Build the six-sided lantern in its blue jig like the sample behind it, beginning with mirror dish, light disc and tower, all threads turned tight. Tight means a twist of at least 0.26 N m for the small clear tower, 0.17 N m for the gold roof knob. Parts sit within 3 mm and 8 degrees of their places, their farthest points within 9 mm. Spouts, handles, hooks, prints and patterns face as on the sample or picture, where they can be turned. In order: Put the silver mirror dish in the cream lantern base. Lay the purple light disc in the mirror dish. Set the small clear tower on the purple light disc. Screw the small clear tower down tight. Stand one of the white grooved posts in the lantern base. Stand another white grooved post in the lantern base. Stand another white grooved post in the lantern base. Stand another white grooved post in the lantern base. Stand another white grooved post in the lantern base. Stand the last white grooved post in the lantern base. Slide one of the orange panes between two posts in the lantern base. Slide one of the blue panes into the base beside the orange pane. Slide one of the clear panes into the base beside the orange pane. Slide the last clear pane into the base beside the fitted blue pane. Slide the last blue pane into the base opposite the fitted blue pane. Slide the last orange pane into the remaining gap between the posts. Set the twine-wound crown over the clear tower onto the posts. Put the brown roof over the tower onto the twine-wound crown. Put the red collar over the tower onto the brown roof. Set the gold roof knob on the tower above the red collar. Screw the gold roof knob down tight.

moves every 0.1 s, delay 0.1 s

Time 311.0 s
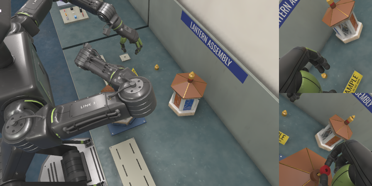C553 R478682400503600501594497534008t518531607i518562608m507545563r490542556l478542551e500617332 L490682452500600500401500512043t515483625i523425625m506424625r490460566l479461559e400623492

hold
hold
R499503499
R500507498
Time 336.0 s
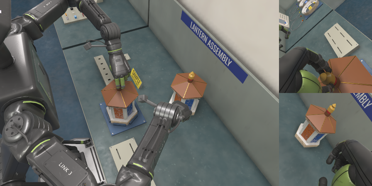C553 R534681353501600500559500581017t517524606i517569608m506543574r490540566l479539559e485624265 L478682399500600500472500596020t515470624i523435625m506436625r490457556l478458551e424623480

L498499500500537500500t500494499
L498499500500526499500
L498499501500512499500t501495499i499502500m500503499r500500501l500501501
L498499501500503500500t501496499r500500502
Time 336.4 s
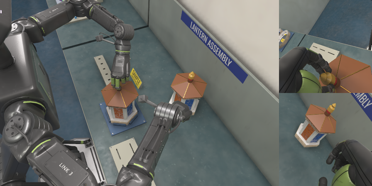C553 R534681353501600500559500581017t517524606i517569608m506543574r490540566l479539559e485624265 L478682398500600499518501598021t515471624i524435625m506436626r490457556l478458551e432633475

Lt501497499i500501499r500501503l501501502
Lt500498499i500501499m500502499r500501503l501501503
Lt500498500i500501500m500501500r500500501l500500501
Lt500499500i500500501m500501500r500499498l499500499
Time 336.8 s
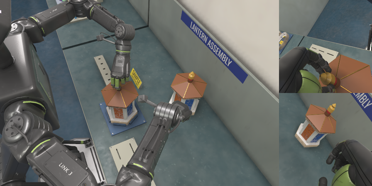C553 R534681353501600500559500581017t517524606i517569608m506543574r490540566l479539559e485624265 L478682398500600499519501598022t515472624i523434625m506435626r490458559l479459554e433633475

L498499501501494500500t500502500i500498500m500498500r500500498
L498500501501482500500t500504500i500496500m500496500r500500498l500500499e490492508
L498500501500471500500t500505500i500495500m500494500r500500501l501500501
L499499501500461499500i500497500r500502503l501501504e480480513
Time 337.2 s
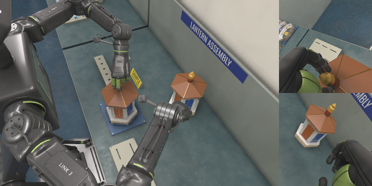C553 R534681353501600500558500581017t517524606i517569608m506543574r490540566l479539559e485624265 L478682399499600500501500600028t515474624i523431625m506432626r490458557l478459552e431632477

L499498500500457499500m500498499r500502506e481470510
L499497499499461499500r500501505l500500503
L498498499499465500500r500500504l500500502
L498500500500466501500e498492500
